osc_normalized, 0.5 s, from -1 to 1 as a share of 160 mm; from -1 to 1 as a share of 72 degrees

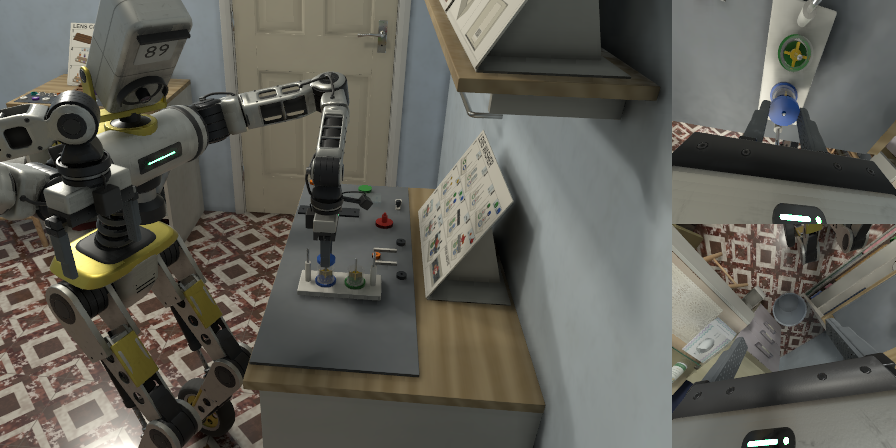R 278 -292 1080, 0 0 -100, 0 100 0, 110. L 405 169 854, 0 0 -100, 41 -91 0, 38. Base. Camera 922 -746 1539, -41 76 -50, 87 49 2

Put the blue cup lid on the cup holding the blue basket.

[0.000, 0.000, 0.000, 0.000, 0.000, 0.000, -1.00, 0.000, -0.001, -0.076, 0.000, 0.000, 0.000, 0.48, 0.000, 0.000, 0.000]
